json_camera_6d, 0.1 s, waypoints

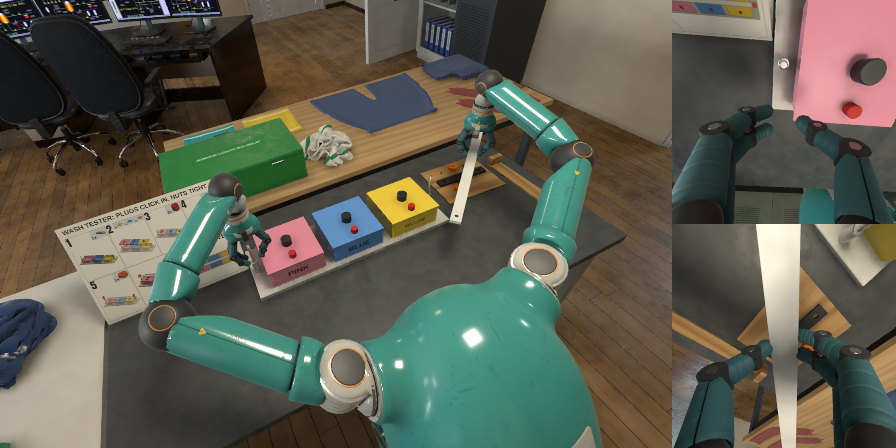R 454 -240 1123, 12 64 76, -92 -21 33, 24, tips 0 -20 144, 12 20 146, -12 20 146. L -224 86 920, 9 70 71, 90 -37 25, 25, tips 0 22 146, 12 -20 147, -12 -20 146. Base. Camera 850, -9 -70 -71
{"right": {"position": [0.454, -0.240, 1.123], "rotation": [-0.372, 0.740, -0.561, -0.920, -0.213, 0.329], "gripper": 0.024, "thumb": [0.000, -0.020, 0.144], "index": [0.012, 0.020, 0.146], "middle": [-0.012, 0.020, 0.146]}, "left": {"position": [-0.224, 0.086, 0.920], "rotation": [-0.436, -0.613, 0.659, 0.896, -0.368, 0.250], "gripper": 0.025, "thumb": [0.000, 0.022, 0.146], "index": [0.012, -0.020, 0.147], "middle": [-0.012, -0.020, 0.146]}, "base": [0.000, 0.000, 0.000]}

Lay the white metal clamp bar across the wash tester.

{"right": {"position": [0.404, -0.223, 1.113], "rotation": [-0.481, 0.709, -0.515, -0.866, -0.294, 0.404], "gripper": 0.009, "thumb": [0.000, 0.008, 0.130], "index": [0.012, -0.003, 0.136], "middle": [-0.012, -0.005, 0.136]}, "left": {"position": [-0.224, 0.088, 0.919], "rotation": [-0.443, -0.610, 0.657, 0.892, -0.373, 0.255], "gripper": 0.026, "thumb": [0.000, 0.023, 0.145], "index": [0.012, -0.020, 0.147], "middle": [-0.012, -0.019, 0.146]}, "base": [0.000, 0.000, 0.000]}
